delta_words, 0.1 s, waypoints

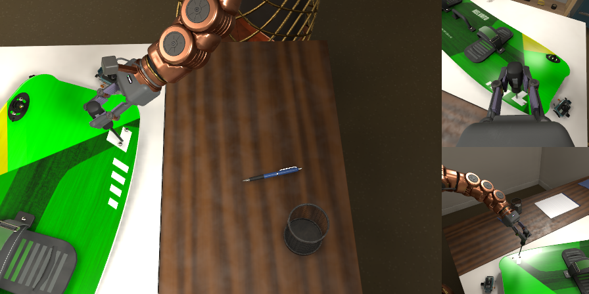R -249 856 515, -80 53 -29, -40 -10 91, 26. Camera 1082, -1 89 46, 100 1 0

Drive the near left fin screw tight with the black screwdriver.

R left 2 ccw 2 close 26
